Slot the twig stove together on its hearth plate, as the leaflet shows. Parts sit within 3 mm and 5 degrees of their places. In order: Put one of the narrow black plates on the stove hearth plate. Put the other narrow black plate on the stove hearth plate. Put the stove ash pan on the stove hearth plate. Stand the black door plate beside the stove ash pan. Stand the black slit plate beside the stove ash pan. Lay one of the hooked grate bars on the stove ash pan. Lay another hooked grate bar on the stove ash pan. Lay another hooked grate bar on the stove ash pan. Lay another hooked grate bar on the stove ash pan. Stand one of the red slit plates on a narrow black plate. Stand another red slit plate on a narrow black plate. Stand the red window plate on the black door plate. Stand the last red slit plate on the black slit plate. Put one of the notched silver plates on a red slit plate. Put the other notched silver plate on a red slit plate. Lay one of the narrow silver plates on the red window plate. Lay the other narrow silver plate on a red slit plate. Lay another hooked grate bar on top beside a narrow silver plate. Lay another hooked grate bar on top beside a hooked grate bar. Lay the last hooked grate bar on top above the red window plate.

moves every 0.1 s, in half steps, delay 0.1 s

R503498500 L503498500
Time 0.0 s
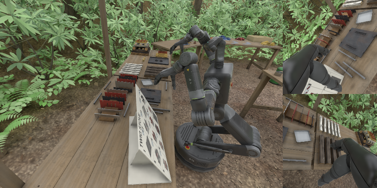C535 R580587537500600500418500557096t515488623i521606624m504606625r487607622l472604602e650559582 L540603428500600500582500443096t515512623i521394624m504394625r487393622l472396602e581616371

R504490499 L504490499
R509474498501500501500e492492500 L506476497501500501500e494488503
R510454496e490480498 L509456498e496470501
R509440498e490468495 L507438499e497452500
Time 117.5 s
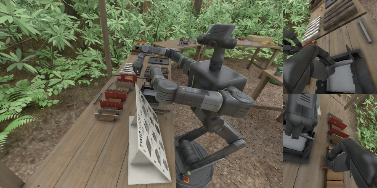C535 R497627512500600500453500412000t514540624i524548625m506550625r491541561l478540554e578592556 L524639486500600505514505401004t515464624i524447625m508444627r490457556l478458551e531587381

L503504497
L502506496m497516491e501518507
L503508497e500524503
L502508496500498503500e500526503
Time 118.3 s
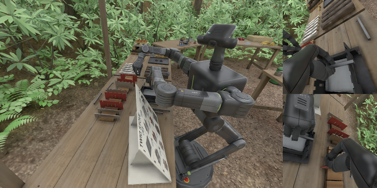C535 R497627512500600500453500412000t514540624i524548625m506550625r491541561l478540554e578592556 L524642486497600505512505401004t515464624i524448625m507444626r490457556l478458551e531591381

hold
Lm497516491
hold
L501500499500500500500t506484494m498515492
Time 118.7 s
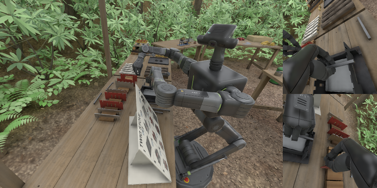C535 R497627512500600500453500412000t514540624i524548625m506550625r491541561l478540554e578592556 L524642486496600505512506401005t516465624i524448625m503443626r490457556l478458551e531591380

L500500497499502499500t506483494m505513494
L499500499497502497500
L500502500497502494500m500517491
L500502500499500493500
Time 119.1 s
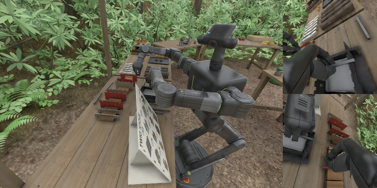C535 R497627512500600500453500412000t514540624i524548625m506550625r491541561l478540554e578592556 L524642486498600504511504401005t518465624i524447625m507444626r490457556l478458551e531592381

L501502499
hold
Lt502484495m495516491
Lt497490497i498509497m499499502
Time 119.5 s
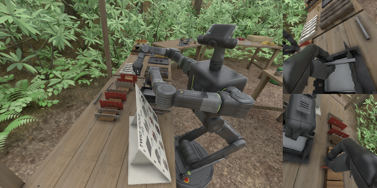C535 R497627512500600500453500412000t514540624i524548625m506550625r491541561l478540554e578592556 L524643486501600504511504401000t520457622i524447625m506457619r490457556l478458551e531593382

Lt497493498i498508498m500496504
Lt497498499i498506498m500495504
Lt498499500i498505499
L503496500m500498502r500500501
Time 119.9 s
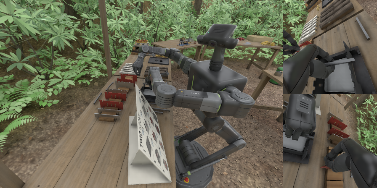C535 R497627512500600500453500412000t514540624i524548625m506550625r491541561l478540554e578592556 L524643486501600504511504401000t518458623i524448625m506455622r490457556l478458551e531593382

hold
Lt498496499i499505498
Lt498495498i499505498m500501500
Lt499493498i499506498
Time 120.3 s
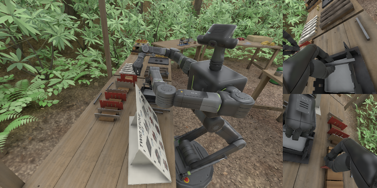C535 R497627512500600500453500412000t514540624i524548625m506550625r491541561l478540554e578592556 L524643486501600504511504401000t517459624i523449626m506454623r490457556l478458551e531593382

Lr499500499
L500498497501500499500
L497500497503498494500t499491497i498507497m500502499
Ri500501500 L496502496506498492500
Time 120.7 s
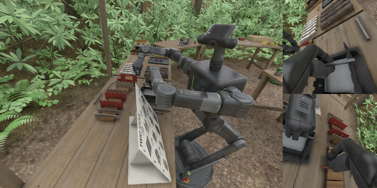C535 R497627512500600500453500412000t514540624i524548625m506550625r491541561l478540554e578592556 L524643486501600504511504401000t517459624i524449626m506455623r490457556l478458551e531593382

L496504496506498492500t499490496i498507497
L496504496507498493500m500502499
L497504497506498495500
L500502497504500496500
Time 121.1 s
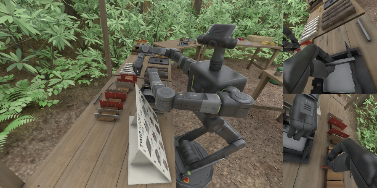C535 R497627512500600500453500412000t514540624i523547625m506550625r491541561l478540554e578592556 L523644486507599509513508401000t517458623i524450625m506455623r489457556l478458551e531597379

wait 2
Ri501502500
hold
L503500497
L502502496
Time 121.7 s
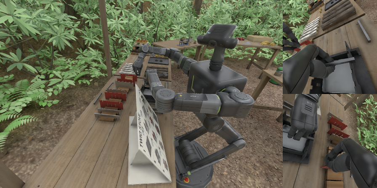C535 R497627512500600500453500412000t514540624i524547625m506550625r491541561l478540554e578592556 L523644486508599510513509401000t517458623i524450625m506455623r489457556l478458551e531598379

L502506496
L500506497
L501504499
hold
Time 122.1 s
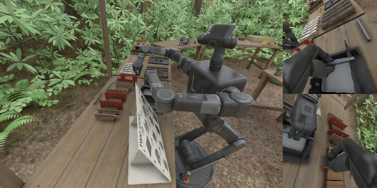C535 R497627512500600500453500412000t514540624i524547625m506550625r491541561l478540554e578592556 L523646485508599510513509401000t517458623i524450625m506455623r489457556l478458551e531599379

hold
L503498497t499490496i498508497
Lm499502499
Lt499489496
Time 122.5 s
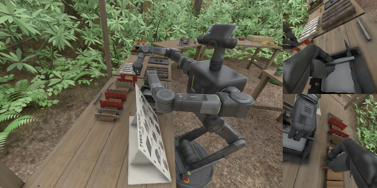C535 R497627512500600500453500412000t514540624i524547625m506550625r491541561l478540554e578592556 L523646485508599510513509401000t517458623i524450625m506455623r489457556l478458551e531599379

L503498500m500503499
L501498501
L501500501t500489496
Lt500488495m499503498
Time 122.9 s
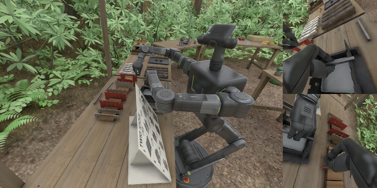C535 R497627512500600500453500412000t514540624i524547625m506550625r491541561l478540554e578592556 L523646486508599510513509401000t517458623i525450626m506456623r489457556l478458551e531599379

L503500497t499487495i497509496
hold
Lt500487495
L501498499
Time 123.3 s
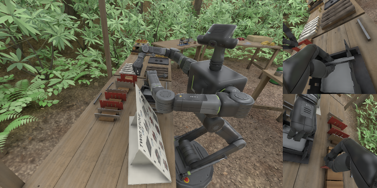C535 R497627512500600500453500412000t514540624i524547625m506550625r491541561l478540554e578592556 L523647486508599510513509401000t517457623i525450625m505456623r489457556l478458551e531599379

Lt500487495m500503498
hold
L503500500
L503502500
L501504499
hold
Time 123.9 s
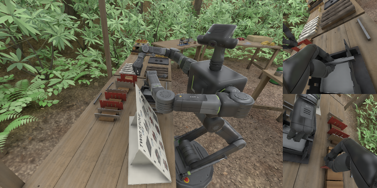C535 R497627512500600500453500412000t514540624i524547625m506550625r491541561l478540554e578592556 L523647486508599510513508401000t517457623i525450625m505456623r489457556l478458551e531600379

hold
hold
Lt500490496i497507498m500502499
L504498499t500497499i499502499m500501500
Lt500501500i500500499m500499500
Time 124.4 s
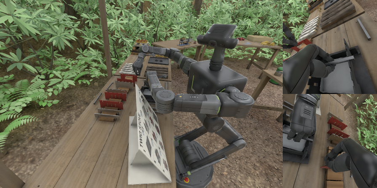C535 R497627512500600500453500412000t514540624i524547625m506550625r491541561l478540554e578592556 L523648486508599510513509401000t517457623i525450626m505456623r489457556l478458551e531600379

Lt500501500i500499500m500499500
Lt499505500i501495500m500491501r500501502l500501502
Lt498512500i498493499m500484502r500501504l500501503
Lt498514501i500487500m500486501r501503505l501502505
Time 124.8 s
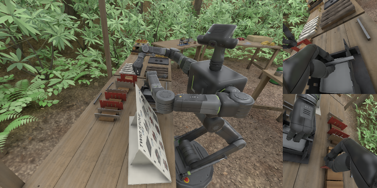C535 R497627512500600500453500412000t514540624i524547625m506550625r491541561l478540554e578592556 L523648486508599510513509401000t518459623i526447626m505454623r490458556l478458551e531600379

Lt498509501i499490500m501487501r500501506l501501503
Lr500500504l501502504
Li499498500m501495501r500499503
R489496491500504500500t500502499i502507502l501500501 L501482499t500501500i499498500m500497501r500500502l501501503
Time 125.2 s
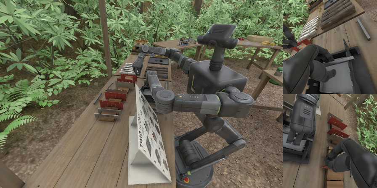C535 R497627512500600500453500412000t514540624i524547625m506550625r491541561l478540554e578592556 L523648486508599510513509401021t515471624i525436625m506437624r490460563l478460556e531600379

R464496476500516500500t500496499i502509501m501505500r499500502l500500502 L502448496r500500502
R433496458500530500500t500490500i501515501m501512500r500499504l500500503 L508420476500502500500t500501500e494452484
R409496445500540500500t500487500i500510499m500513500r500499505l500500503 L519410437499508501500r500500501e491446449
R396498435499544501500i500511500m500510501r500499503e416476473 L527416402498514504500e493436415
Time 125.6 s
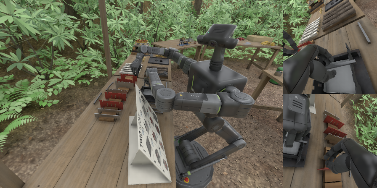C535 R490627508500600500445500417003t514537623i525555626m506555625r490541563l478540556e573591555 L524640485508599510512509401024t515472624i524434625m506434625r490459565l479461559e531596378

R389498431500548503500i499506500r500500502 L534424383497518506500e500436395
R386500431500550503500l500499501 L539432376497520506500e505448395
R387502432500550503500t500500501i499501500m500501500 L540436375496522504500e512466394
R387508432500550503500t501501501i500499500 L539440376497522506500e519478396
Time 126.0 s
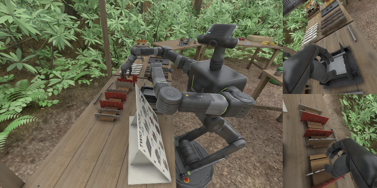C535 R469627496500600499422499437022t514528624i524565626m506564626r490540566l478540558e556586548 L529625465505600508502507400024t515472624i524434625m506434625r490459566l479461559e530584359

R387508432500550503500i500499500 L537442377497520506500
R387512432500550503500l501500501 L537454389496518504500e524504413
R389516434500548503500e404484403 L530468408497514503500
R389522434501548504500 L522482437497512503500
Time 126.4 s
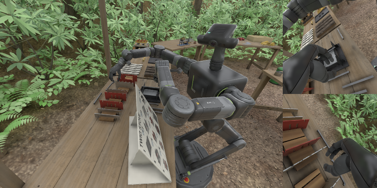C535 R448629483499600499406499465021t515529624i524565626m506565625r490540566l479539559e537582535 L536615442502600505489506401024t515472624i524434625m506434625r490459566l479461559e535581339

R390528435501548504500 L511490468
R395540438501546504500
R404554444501542504500
R426560457501534504500
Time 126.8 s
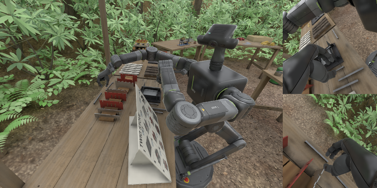C535 R426635470498600499400497496021t515529624i524565626m506565625r490540566l479539560e520582512 L539612434500600504483504401024t515472624i524434625m506434625r490459566l479461559e537582333

R452562471501522501500
R477548486501512501500
R493526495
hold
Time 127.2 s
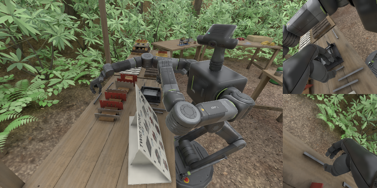C535 R415646464497600500401497512021t515529624i524565626m506565625r490540566l479539560e513590494 L538612434501600504483504401024t515472624i524434625m506434625r490459566l479461559e537582333

hold
hold
hold
hold
R503498500 L501500499
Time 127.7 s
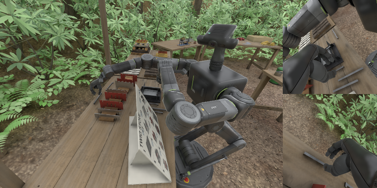C535 R415647464496600501401496512021t515529624i524565626m506565625r490540566l479539560e513590494 L538612434501600504483504401024t515472624i524434625m506434625r490459566l479461559e537582333

hold
R503498500
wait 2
R503516497501502501500e499504493 L503498497
R503534497e498512489
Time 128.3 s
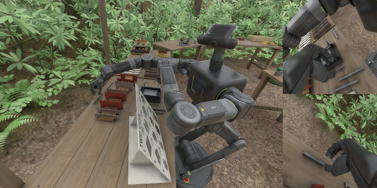C535 R415648464496600501401496513021t515529624i524565626m506565625r490540566l479539560e513590494 L538613434501600504483504401024t515472624i524434625m506434625r490459566l479461559e537582333

R503546497
R503542500
R504532499
R503520497
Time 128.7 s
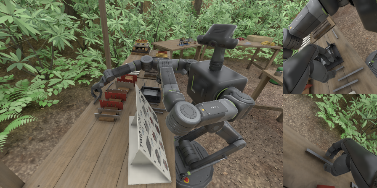C535 R415657464496600501401496513021t515529624i524565626m506565625r490540566l479539560e512593493 L538613434501600504483504401024t515472624i524434625m506434625r490459566l479461559e537582333

L501498499
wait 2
R503498500
hold
Rt500505500i500494500m500495500
hold
